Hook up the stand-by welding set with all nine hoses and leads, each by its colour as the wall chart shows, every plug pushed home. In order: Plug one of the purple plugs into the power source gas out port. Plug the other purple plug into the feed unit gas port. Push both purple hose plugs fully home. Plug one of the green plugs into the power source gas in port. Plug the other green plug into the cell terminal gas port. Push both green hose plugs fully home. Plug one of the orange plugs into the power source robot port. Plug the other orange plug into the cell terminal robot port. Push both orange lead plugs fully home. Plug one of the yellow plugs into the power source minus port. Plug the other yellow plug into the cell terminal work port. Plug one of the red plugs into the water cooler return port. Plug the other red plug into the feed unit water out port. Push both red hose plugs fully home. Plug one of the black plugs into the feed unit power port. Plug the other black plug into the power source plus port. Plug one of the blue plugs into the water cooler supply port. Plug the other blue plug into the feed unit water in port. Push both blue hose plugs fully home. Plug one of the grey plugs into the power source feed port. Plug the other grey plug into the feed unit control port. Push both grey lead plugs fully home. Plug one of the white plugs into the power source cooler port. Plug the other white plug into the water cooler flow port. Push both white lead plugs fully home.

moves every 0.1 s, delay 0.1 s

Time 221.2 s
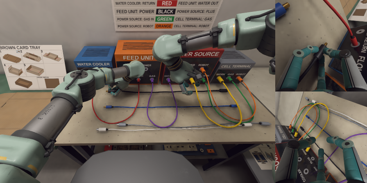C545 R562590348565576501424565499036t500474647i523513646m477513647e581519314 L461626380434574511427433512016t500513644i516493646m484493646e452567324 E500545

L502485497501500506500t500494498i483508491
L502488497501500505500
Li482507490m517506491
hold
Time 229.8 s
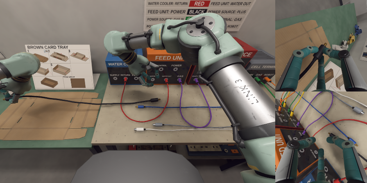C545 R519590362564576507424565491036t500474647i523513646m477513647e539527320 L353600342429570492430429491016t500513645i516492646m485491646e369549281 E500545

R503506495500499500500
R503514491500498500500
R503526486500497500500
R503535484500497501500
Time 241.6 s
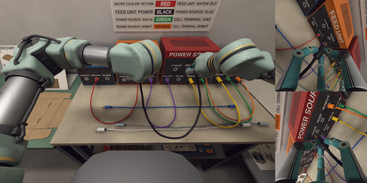C545 R566575364501563578493577437015t500488645i516509646m485508646e626557292 L503574354499567575494425566016t500513645i516492646m485491646e434539323 E500545

R507535515 L523519524
R503541519500497500500 L514523529500504499500
R501547521 L506526532
R500550523 L502527534
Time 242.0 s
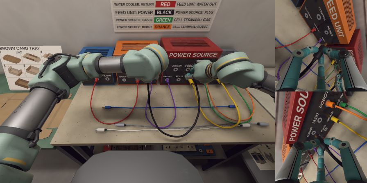C545 R568588370497563578497578437015t500488645i516509646m485508646e628566287 L511581363504567574498426567016t500513645i516492646m485491646e441557325 E500545

R499552523 L500528535
R499552523 L499528535
R499549522 L499527533e504531496
R499546520 L498524531
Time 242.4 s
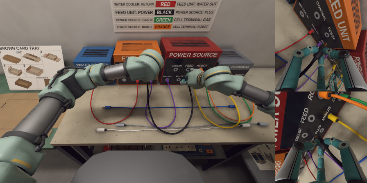C545 R569604377497563578497578437015t500488645i516509646m485508646e625575288 L512590374505567574499426567016t500513645i516492646m485491646e441568324 E500545

R499539517 L498521526
R499532514 L498517522
R498523510 L499512515
R499516507 L499508511
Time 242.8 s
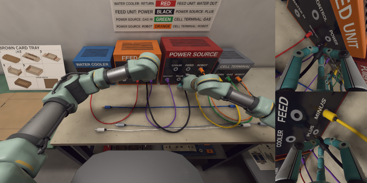C545 R569614382497563578497578437015t500488645i516509646m485508646e623579289 L511595382505567574499426567016t500513645i516492646m485491646e442572323 E500545

hold
R499503501
hold
hold
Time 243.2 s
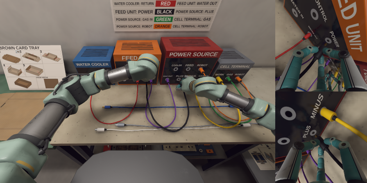C545 R569618384497563578497578437015t500488645i516509646m485508645e622582289 L512597384505566575499425567016t500513645i516492646m485491646e442573323 E500545

hold
hold
R498498499
R497498499 L497499498
R496498500 L496499498
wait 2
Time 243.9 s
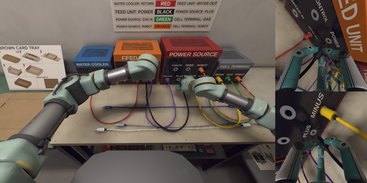C545 R568618384497563578497578437015t500488645i516509646m485508645e621582290 L511597384505566575499425567016t500513645i516492646m485491646e442573323 E500545

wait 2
R500497501 L500498501500501500500
R500497503 L500498504500502500500
R501497506499500500500 L500498507499503500500
R500497508 L500498509499503500500
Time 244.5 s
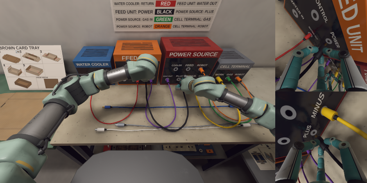C545 R568618384497563578497578437015t500488645i516509646m485508645e621582290 L511598384506566575499425567016t500513645i516492646m485491646e441573323 E500545

R500497509 L500498509
R500497508499500500500 L500498508
R499498507 L499498507
R499498506 L499498506
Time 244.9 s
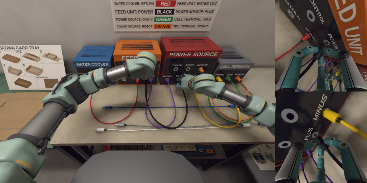C545 R568618388496564577497577436015t500488645i516509646m485508645e620581292 L511598388507567574501426567016t500513645i516492646m485491646e442572323 E500545

R499498505 L499498505
R499498504 L499498504
hold
hold
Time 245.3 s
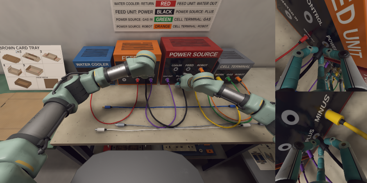C545 R568618389497564577497577436015t500488645i516509646m485508645e619581293 L511598390507567574501426567016t500513645i516492646m485491646e442572323 E500545

hold
R499498503t500502499i474492485m524494487 L498499503t500497499i474507485m524507486
R499498505t500506497i470489480m529491482 L498499505t500493497i470510480m528510482
R499498506t500507497i469489479m529491481 L498498506i469511479m529510480
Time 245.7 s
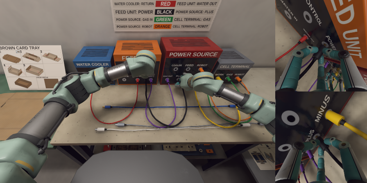C545 R568618390497564577497577436015t500488644i515509646m485508645e619581294 L512598390508567574501426567016t500512645i515491646m485491646e442572324 E500545

R499498506t500506497m530491481 L498498507i471510481
R499498507t500505498i471491482m528492483 L499499507m528509482
R499498507 L499499507i471509481
R499498509t500504498 L499499509
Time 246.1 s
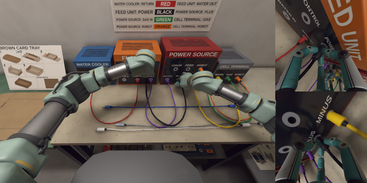C545 R568617392496564577497577436014t500490644i515509646m486509645e618581295 L512597392507567574501426567015t500511644i515491646m486491645e443572324 E500545

R499499510i471490481m528492483 L498499511t500495498
R499499512i471490481 L498499512t500496498
R500499512t500502499m528492483 L498500513t500497499
Lt500498499
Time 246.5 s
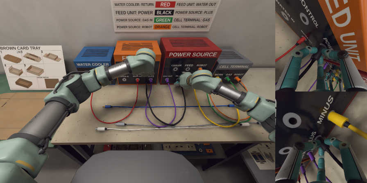C544 R568617394496564576497576436014t500491643i515510645m486510645e617581297 L512597394508568573501426568015t500509643i516489646m486489645e444571325 E500545

R500499509t500501500 Lt500490493i476517485m522516485
Rt500511493i476485485m523485485
hold
Lt500492496m523512486
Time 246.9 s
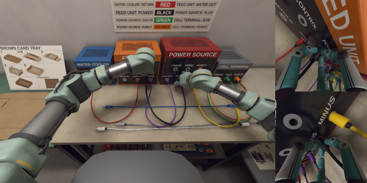C544 R568618395496564576497576435013t500491643i515510645m485510645e617581298 L512597396507567573501426568012t500507641i516490645m486492645e444571325 E500545

Lt500493496i475515484m523511486
Rt500508496i476487485m524487485
R499499502 L498501501m524510486
R500499500t500506497i481490490m518490490 L498501498t500495497i480512489m518508490
R500499499t500502499i493496497m507496497 L498501497t500498499i493504497m507503497
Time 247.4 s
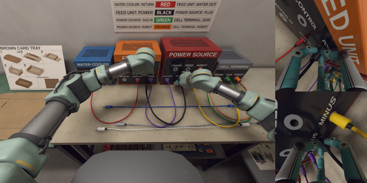C544 R568617395496564577497577436012t500493642i515508645m485508645e617581298 L512597395507567574501426567012t500507641i516490645m486492645e444571325 E500545

R500499498t500499500i500501500m499500500 L499501497t500501500i500499500m500499500
Rt500498500i502501500m498501500 L499500496t500501500i501498500m498498500
R499499497t500497500i502502500m498502500 L499500496t500503500i502498500m498498500
R499499496t500496500i503502500m497502500 L498499495t500504500i503498500m497497500
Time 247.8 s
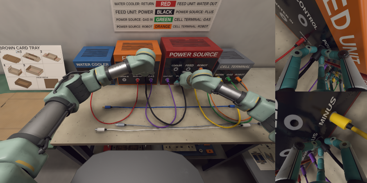C545 R568617393497564577497577436016t500491642i518509646m483509646e617581295 L512597393507567574501426567017t500509642i518489646m483491645e443571323 E500545

R499497494t500487503i506504501m495504501 L498497494t500513503i505497500m494496501
R499493491t500485504i504503501 L498493491t500516504i505497500
R500488487 L497488488t500513504i502499501m497498501
R504481484t500494502 L493481485t500506503
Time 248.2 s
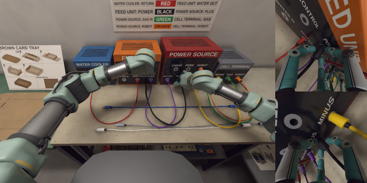C545 R568617392497564577497577436032t500478645i522513646m478512646e618581294 L511597392507567574501426567033t500523645i523486646m479488646e443571323 E500545

R508475483 L489474484t500501501
R511471484 L487470485m499500500
R510470486 L487470487
R507477490 L490477491
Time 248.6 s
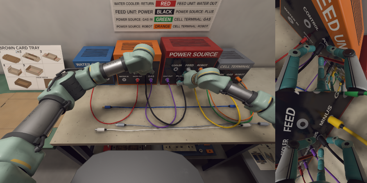C545 R571609387497564577497577436035t500475646i522513647m478513646e623576291 L508589387508567574501426567035t500525646i522486647m478487646e439567324 E500545

Lt500501500
hold
hold
hold
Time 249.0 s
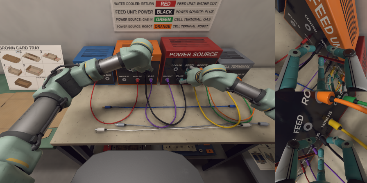C545 R572606386497564577497577436035t500475646i522513647m478513646e624574290 L507586386507567574501426567036t500526646i522486647m477487646e437565324 E500545

R498490495500502500500t500503500i497498500m503498500 L497494494500498500500t500496500i497502499m503501500
R497481490500504500500t500504499i494496498m506497498 L494489489500496500500t500496498i493504497m506503498
R496471485499508500500t500502500i498499500m502499500 L490485484499492500500t500498500i497502500m502501500
R495465482499512500500t500505498i493496497m507496497 L486485480499488499500t500495499i493504498m506504498
R493460479498516501500t500511496i486492493m513492494 L481488477498483499500t500489496i486508493m514508493
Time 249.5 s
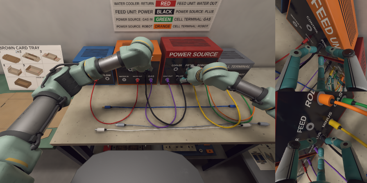C545 R572601383500564577494577436027t500478646i518511646m481511646e624571291 L505583383504567574498426568028t500523646i518489646m481489646e437562324 E500545

R492458477498520501500t500501500i498499500m502499500 L477492474498479499500t500499500i498502500m502501500
R492459476497523502500t500496503i506503503m495503503 L475496473498476499500t500504502i506497503m495497503
R491463475497525501500t500493503 L474500472498475499500
R492469475497525501500 L474506472498474499500m495497502
